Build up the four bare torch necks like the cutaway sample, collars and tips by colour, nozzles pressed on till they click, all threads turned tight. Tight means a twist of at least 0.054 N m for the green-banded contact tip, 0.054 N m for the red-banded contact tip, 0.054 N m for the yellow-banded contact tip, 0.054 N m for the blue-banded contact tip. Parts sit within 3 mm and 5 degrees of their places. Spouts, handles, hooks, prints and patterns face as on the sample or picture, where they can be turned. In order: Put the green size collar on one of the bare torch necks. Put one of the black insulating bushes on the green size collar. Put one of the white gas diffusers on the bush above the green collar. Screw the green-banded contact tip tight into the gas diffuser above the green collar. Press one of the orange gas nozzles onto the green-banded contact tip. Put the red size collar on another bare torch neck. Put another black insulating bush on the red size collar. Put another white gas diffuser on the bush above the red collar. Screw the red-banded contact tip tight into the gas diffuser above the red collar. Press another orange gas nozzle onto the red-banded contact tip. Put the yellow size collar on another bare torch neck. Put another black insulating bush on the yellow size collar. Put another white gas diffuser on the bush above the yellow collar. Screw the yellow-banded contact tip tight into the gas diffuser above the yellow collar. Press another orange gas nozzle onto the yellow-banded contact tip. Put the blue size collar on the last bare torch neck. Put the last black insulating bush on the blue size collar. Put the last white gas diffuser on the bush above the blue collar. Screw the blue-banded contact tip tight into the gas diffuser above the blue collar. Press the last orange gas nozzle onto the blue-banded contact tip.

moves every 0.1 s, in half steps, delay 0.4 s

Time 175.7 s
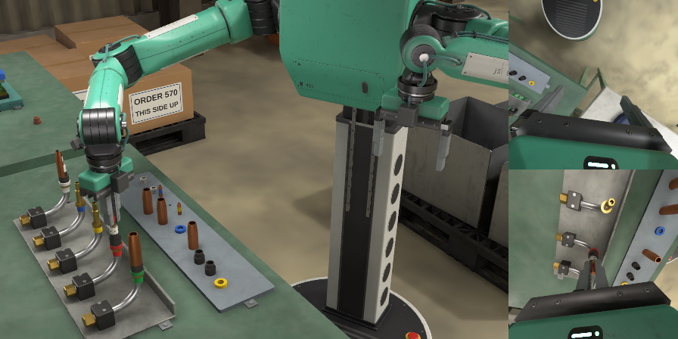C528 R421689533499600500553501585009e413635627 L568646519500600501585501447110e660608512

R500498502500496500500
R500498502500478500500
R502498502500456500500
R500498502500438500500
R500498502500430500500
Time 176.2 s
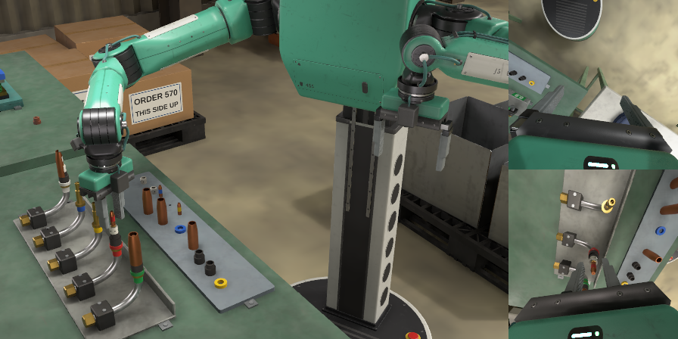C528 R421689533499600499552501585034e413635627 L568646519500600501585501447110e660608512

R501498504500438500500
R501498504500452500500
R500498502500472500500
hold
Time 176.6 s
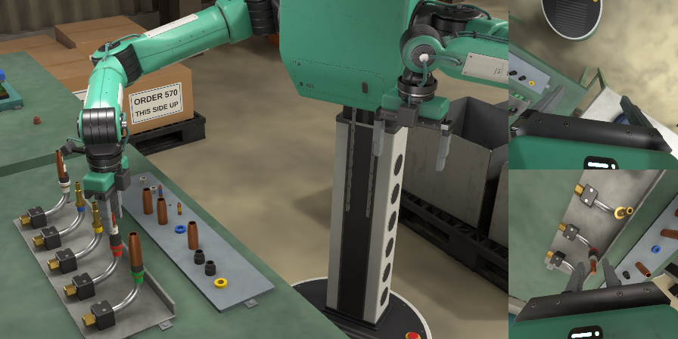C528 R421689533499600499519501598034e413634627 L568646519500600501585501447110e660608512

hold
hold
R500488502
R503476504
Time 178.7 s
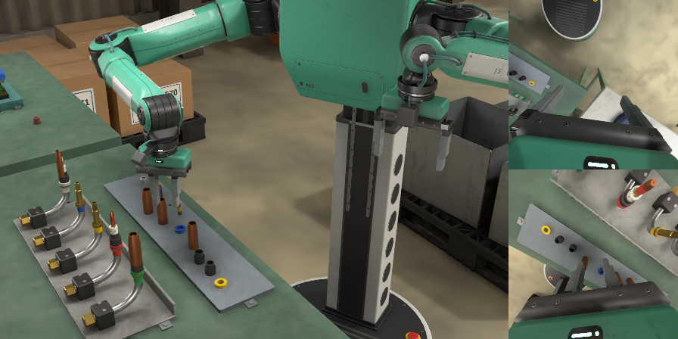C528 R448691555499600499401499513034e408632639 L568646519500600501585501447110e660608512

R519532515
R508524509
R503514504
hold
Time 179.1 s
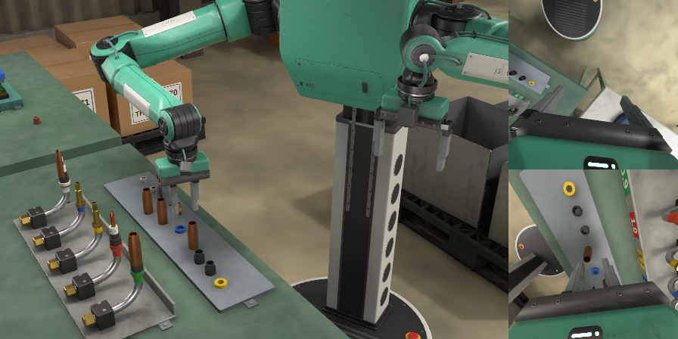C528 R457700562499600499409499458034e409635641 L568646519500600501585501447110e660608512

R500500502
hold
hold
hold
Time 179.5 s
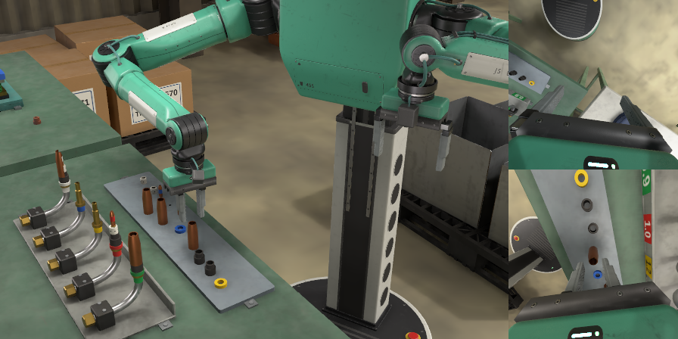C528 R459706563499600499412499453034e409638641 L568646519500600501585501447110e660608512

R498508502
R498522502e502504498
R501540504500498498500e505510495
R500552502
R500550502
R500538502
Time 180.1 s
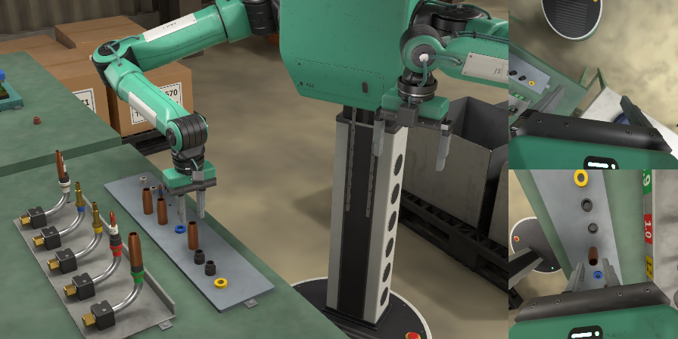C528 R459707563499600499412499453034e409638642 L568646519500600501585501447110e660608512

R501526504
R500516502
R500508502
hold
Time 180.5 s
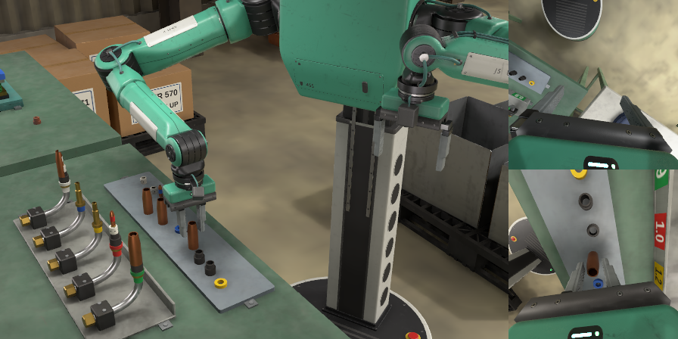C528 R459717564500600499412500452034e411642641 L568646519500600501585501447110e660608512

R500498502
hold
hold
R500498502500500500466
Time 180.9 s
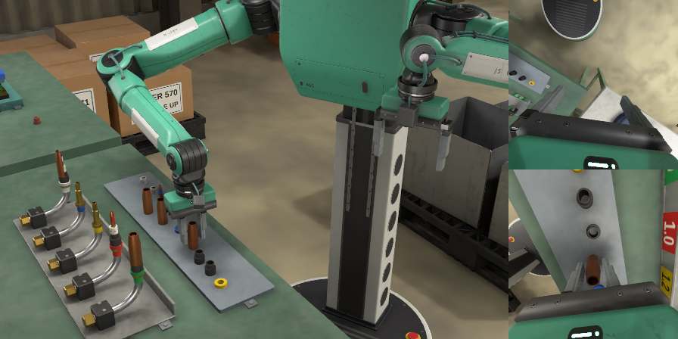C528 R459721564500600499412500452034e411644641 L568646519500600501585501447110e660608512

hold
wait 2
R500492502
R500484502
R496466499
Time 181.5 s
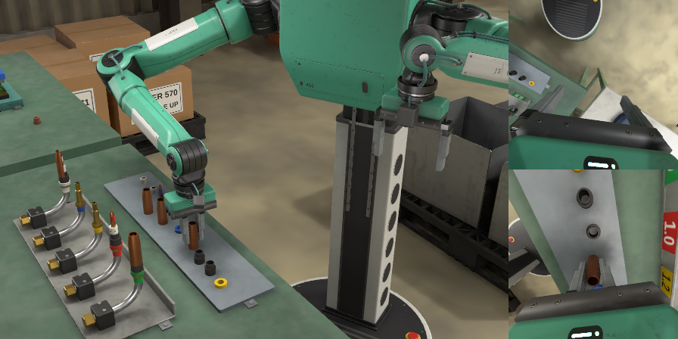C528 R459721564500600499412500452024e411644641 L568646519500600501585501447110e660608512

R491446494
R481430485500490500500
R470424477500472500500
R462428470500450500500
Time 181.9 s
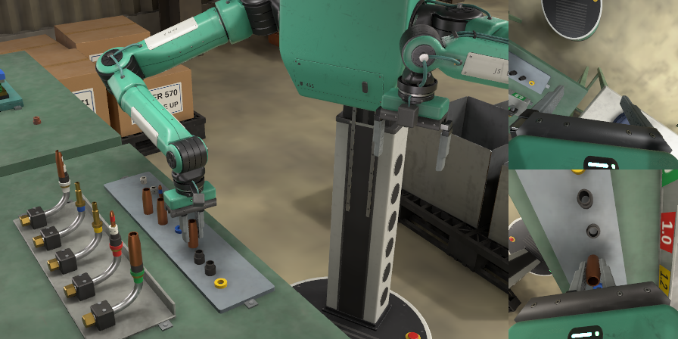C528 R459719564500600499412500452024e411643641 L568646519500600501585501447110e660608512

R460436467500430500500
R458440467500418500500
R457442465500414502500
R455444465500414502500
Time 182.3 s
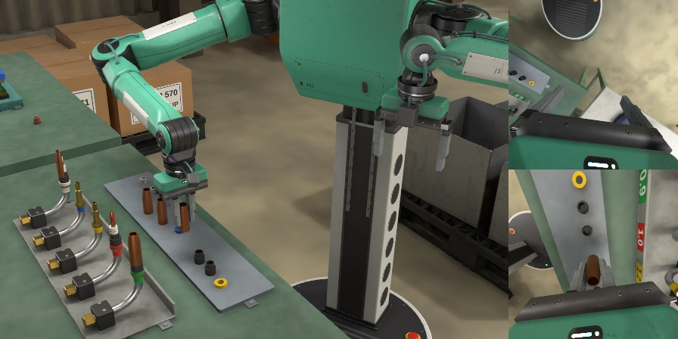C528 R454705559500600499420500440024e409637641 L568646519500600501585501447110e660608512

R455446463500414500500
R455448463500414500500e500464480
R455448463500414500500
R453446464500414502500
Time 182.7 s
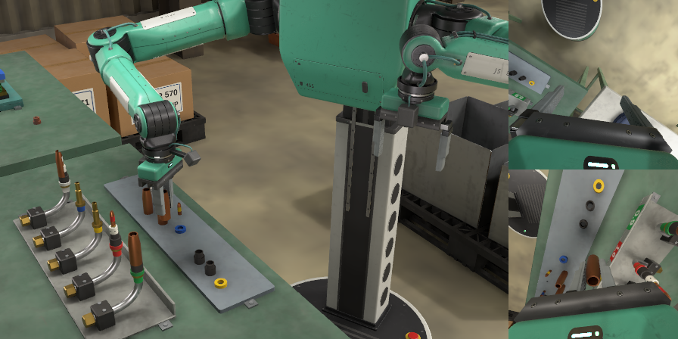C528 R444692552500600500468500405024e408628638 L568646519500600501585500447110e660608512

R453448464498412500500
R453454464498422500500
R453462464500438500500
R462478468500458502500
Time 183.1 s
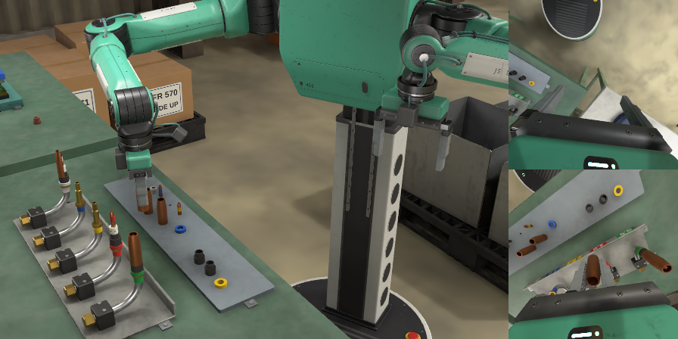C528 R434681543500600500531500405024e408621634 L568646519500600501585500447110e660608512

R474502480
R486514490
R494514499498498500500
R498508502
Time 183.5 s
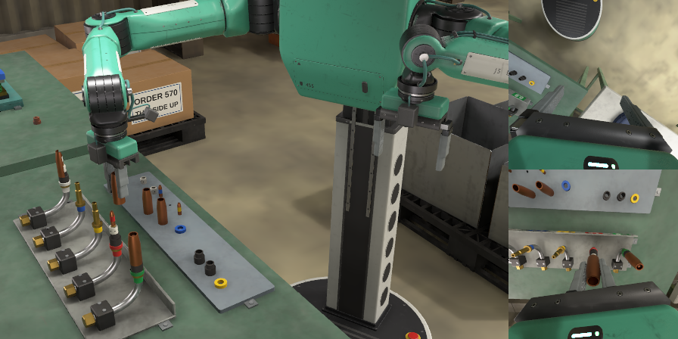C528 R424672535500600500574500433024e409616628 L568646519500600501585500447110e660608512

R501502504500500500500
hold
hold
hold
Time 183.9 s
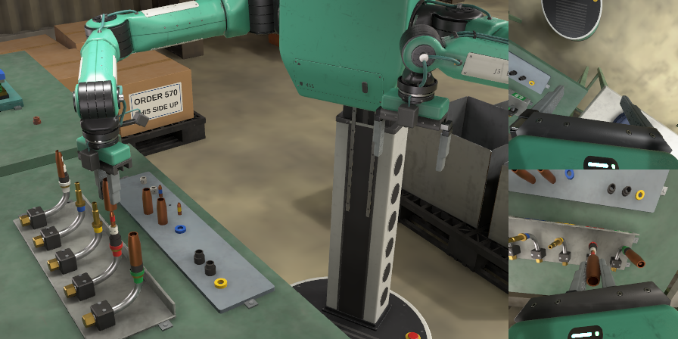C528 R421675533500600499578500437024e410617626 L568646519500600501585501447110e660608512

hold
hold
hold
hold
R501500504
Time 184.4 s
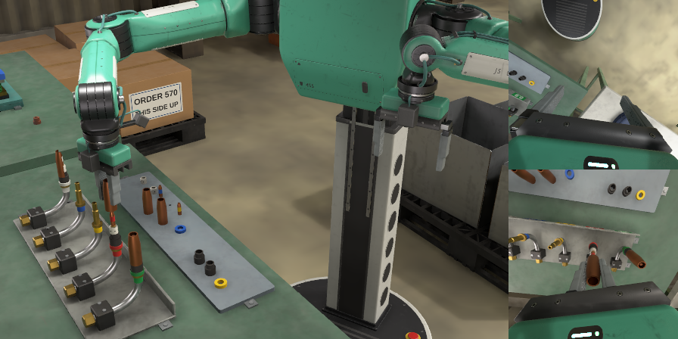C528 R421675533500600500578500437024e410617626 L568646519500600501585501447110e660608512

R501502504
R500506502
R500508502
R500510502
R501508504
R501508504
R500508502
